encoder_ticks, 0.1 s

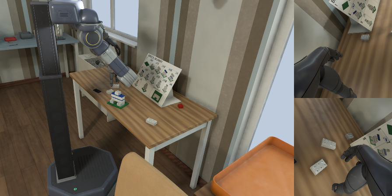R joints -6 40 -91 87 9 -64 57, 308 182 99, 0 1 -100, 71 71 0, 69, tips 15 5 124, 24 88 125, 6 89 125, -10 40 66, -21 39 60. L joints 54 51 20 53 22 -108 -94, 400 584 202, 0 0 -100, -83 56 0, 96, tips 15 12 123, 21 -106 124, 4 -106 125, -13 -107 122, -28 -104 102. Torso joints 656. Base. Camera -90 -1272 765, 37 80 -46, 92 -39 6
1985,2499,1015,3039,2153,1320,2700,69,15,5,124,24,88,125,6,89,125,-10,40,66,-21,39,60,2660,2628,2272,2647,2302,824,976,96,15,12,123,21,-106,124,4,-106,125,-13,-107,122,-28,-104,102,656,0,0,2048

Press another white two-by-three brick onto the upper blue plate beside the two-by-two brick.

1790,2469,1113,2943,2054,1209,2914,69,15,5,124,24,89,125,6,89,125,-10,40,66,-21,39,60,2659,2628,2272,2648,2303,824,977,96,15,12,123,21,-106,124,4,-106,125,-13,-107,122,-28,-104,102,655,0,0,2048
